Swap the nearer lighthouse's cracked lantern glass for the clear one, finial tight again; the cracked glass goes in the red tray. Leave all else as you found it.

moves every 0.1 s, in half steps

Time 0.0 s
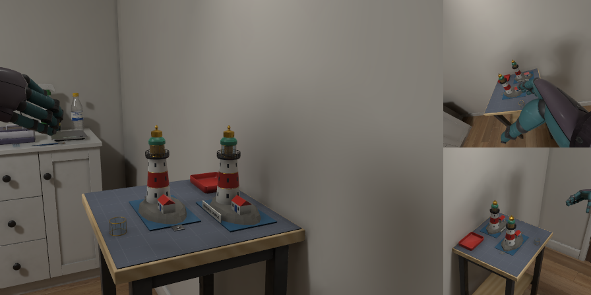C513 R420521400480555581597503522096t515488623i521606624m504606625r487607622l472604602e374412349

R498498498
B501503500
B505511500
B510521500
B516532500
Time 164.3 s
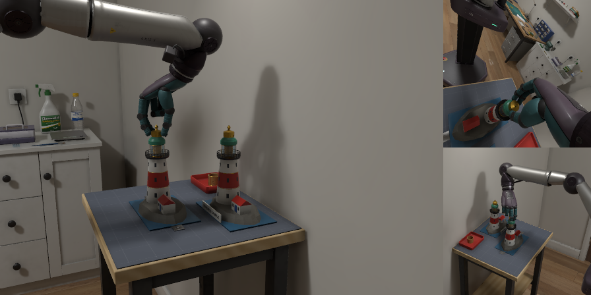C513 R464541470500600500408500539020t515530625i524566625m507563626r490540566l479539559e414480422

Rt501506498r500500497l500500497
R498500498500512500500
R498498498500544498500t500506498m500497499r500500497
R496498498500582498500t500507498i500497499m500496499r500500497l501501498
R496498498502614498500l501501498
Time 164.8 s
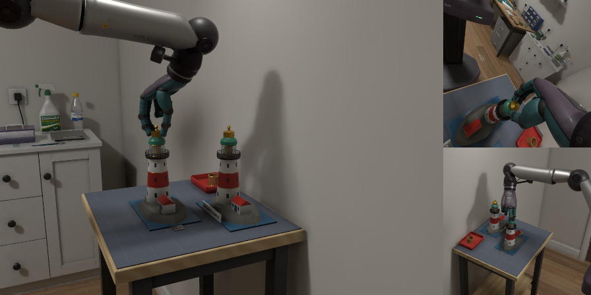C513 R464541470500600499421501561018t514531624i524564625m507563625r490540562l479540556e412476418

R498498498502634500500t501508498i500496499r500500497l501501498
R498498498502644500500t502510497i499496499m499495498r500500497l500500498
R498498498502650500500t502511497l500500498
R498498500502650500500r500501497l500500498
R498498500502650500500t502512497l500501498
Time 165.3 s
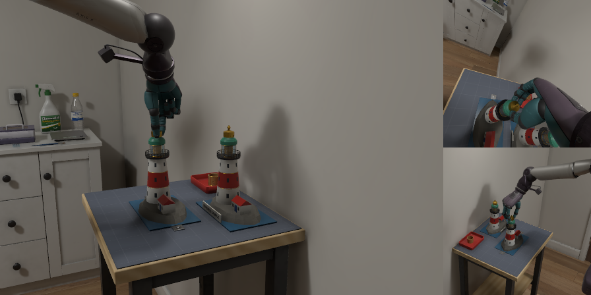C513 R464541470499600499507501600018t514530624i524563625m506562624r490540558l479540553e395456406

R498498500502650498500
R498498500500644498500
R498498500500628496500r499501499l500501499
R498498500500610496500
R498498500502598496500
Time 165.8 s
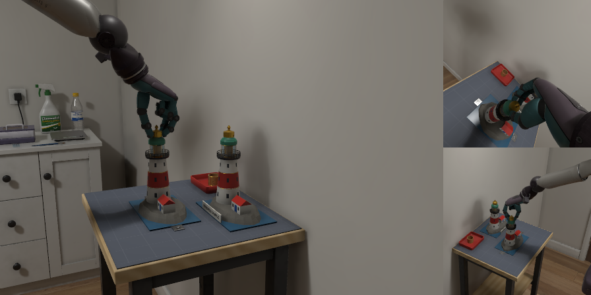C513 R464541470499600499583502556017t514530624i523563625m506562624r490541556l478542551e376442422

R498498500502590498500r500502499e439490617
R500498500500588498500e446502613
R500498502498588498500
R500498500498596498500
R500498500498608498500
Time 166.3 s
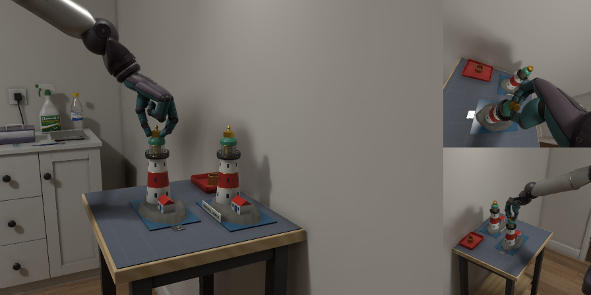C513 R464541470498600501600502497017t514530624i523563625m506562624r490543555l478542551e365442444

R502496500496622498500
R502496500496634498500e487580644
R502496500496644498500
R502496500496648498500
R500496500496650498500
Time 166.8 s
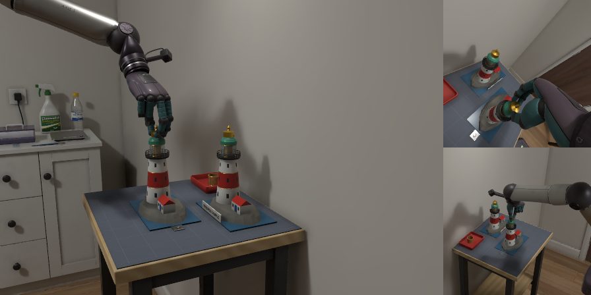C513 R464541470500600502557501418018t512530624i523562625m506562624r490543555l478542551e363456471

R500498500496650500500
R500498500498642502500t507513497
R498498498498620502500
R498498498498590502500t505508498i500499500m500497499
R498498498498556502500t501501500i500499500m500499500
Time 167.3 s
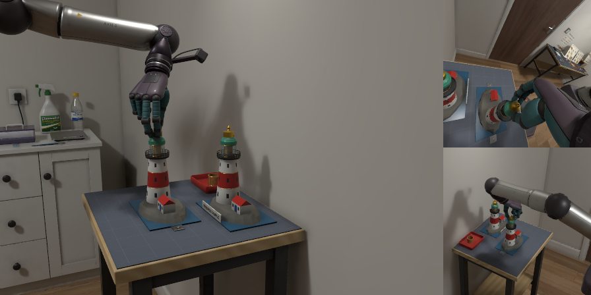C513 R464541470501600500477500403018t510531624i524563625m506564625r490543555l478542551e381475477

R498498498500520502500t500498500i500502500m500501500
R498498498500480502500t501496500i500504500m500503500
R498498498500442502500t501495500i500505500m500504500
R496498498500408500500i500502500
R496498498500382500500t502497500i500501500m500502500r500498502l500499502
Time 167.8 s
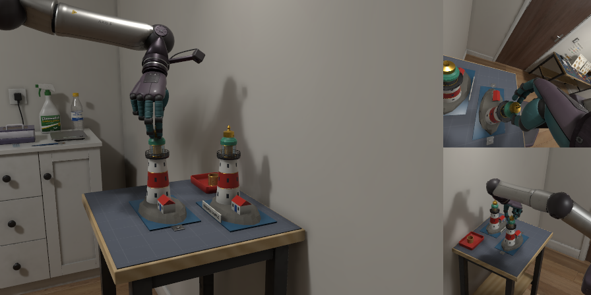C513 R464541470500600501502501400028t510525624i524567625m506568625r490543556l478542551e378473478

R496498498500368500500t503499500i500501500m500502500r500499503l500499503
R496498498498362500500t504499500i500502500r500498507l501498506
R496498498498360498500l500499504
R496498498498362498500r500499503
R496498498500368498500r500500502l500500502
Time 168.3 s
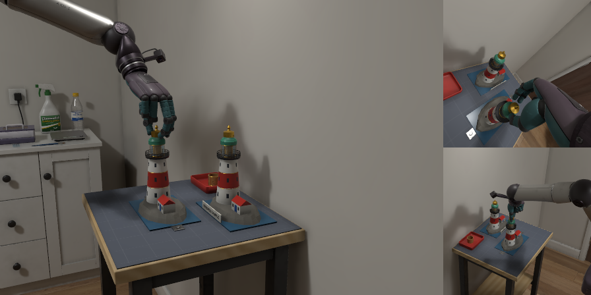C513 R464541469499600500581501442031t514524624i524569625m506570625r490541562l478540556e362454468

R496498500500388498500i500501501r500500502
R496496500500426496500
Rr500500502l501500501
R498496500500486498500r500500502
Rl500500501
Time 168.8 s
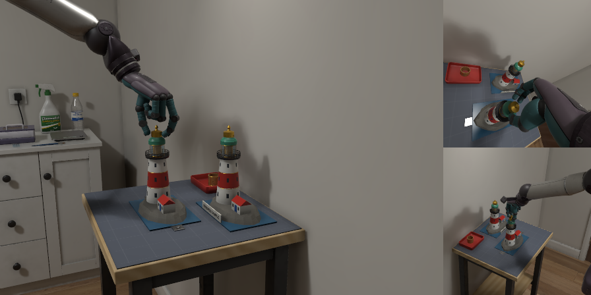C513 R464541470500600500598500479031t514524624i524570626m506570625r490541565l479540558e361445455

hold
Rl500499501
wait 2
R498500496
Rt501504501i500494500m500495500
hold
Ri500493499m500495500
